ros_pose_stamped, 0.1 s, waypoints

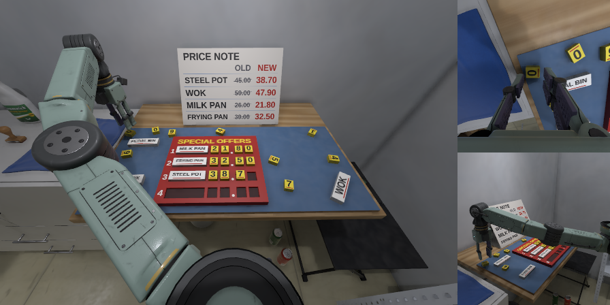R 742 443 76, 0 -1 -100, -20 -98 1, 36. Base. Head 4 46. Camera 237 6 461, 69 5 -72, 8 -100 0
pose: {position: {x: 0.7416, y: 0.4428, z: 0.0757}, orientation: {x: 0.995, y: -0.099, z: 0.001, w: 0.006}}
gripper: {position: 0.0363}
base: {forward: 0.0000, left: 0.0000, turn_left: 0.000}
head: {pan: 0.076, tilt: 0.800}

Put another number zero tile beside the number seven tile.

pose: {position: {x: 0.7421, y: 0.4450, z: 0.0665}, orientation: {x: 0.996, y: -0.087, z: 0.002, w: -0.002}}
base: {forward: 0.0003, left: 0.0005, turn_left: 0.001}
head: {pan: 0.081, tilt: 0.799}
